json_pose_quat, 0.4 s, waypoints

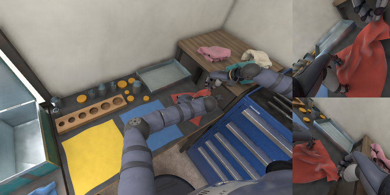R 530 -339 96, 1 -2 -100, 94 33 0, 0, tips 17 42 123, 23 55 125, 6 52 124, -10 43 56, -22 42 51. L 488 -176 14, 1 0 -100, -100 -7 -1, 67, tips 14 -5 124, 23 -87 125, 6 -87 125, -10 -40 66, -22 -40 59. Base. Camera 170 213 665, 55 -26 -80, -33 -94 8
{"right": {"position": [0.530, -0.339, 0.096], "rotation": [0.009, 0.580, 0.815, -0.006], "gripper": 0.000, "thumb": [0.017, 0.042, 0.123], "index": [0.023, 0.055, 0.125], "middle": [0.006, 0.052, 0.124], "ring": [-0.010, 0.043, 0.056], "little": [-0.022, 0.042, 0.051]}, "left": {"position": [0.488, -0.176, 0.014], "rotation": [0.003, -0.732, 0.682, -0.005], "gripper": 0.067, "thumb": [0.014, -0.005, 0.124], "index": [0.023, -0.087, 0.125], "middle": [0.006, -0.087, 0.125], "ring": [-0.010, -0.040, 0.066], "little": [-0.022, -0.040, 0.059]}, "base": [0.000, 0.000, 0.000]}

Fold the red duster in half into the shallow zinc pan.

{"right": {"position": [0.531, -0.345, 0.093], "rotation": [0.002, 0.586, 0.810, 0.004], "thumb": [0.017, 0.054, 0.118], "index": [0.022, 0.047, 0.122], "middle": [0.006, 0.047, 0.121], "ring": [-0.010, 0.043, 0.057]}, "left": {"position": [0.487, -0.177, 0.009], "rotation": [0.000, -0.731, 0.682, 0.000], "gripper": 0.048, "thumb": [0.015, -0.012, 0.125], "index": [0.023, -0.081, 0.125], "middle": [0.006, -0.082, 0.126], "ring": [-0.010, -0.040, 0.065], "little": [-0.021, -0.040, 0.058]}}
